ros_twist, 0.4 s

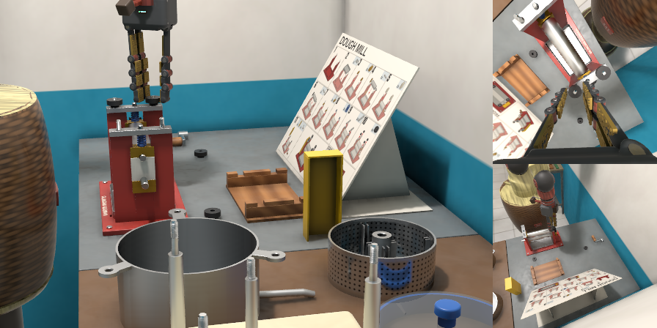R 396 58 201, 0 1 -100, -78 63 1, 35. Camera 126 -1412 523, 28 91 -30, 95 -30 -1

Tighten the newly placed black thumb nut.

twist: {linear: {x: 0.001, y: 0.002, z: -0.001}, angular: {x: -0.01, y: 0.00, z: 1.98}}
gripper: {position: 0.020}
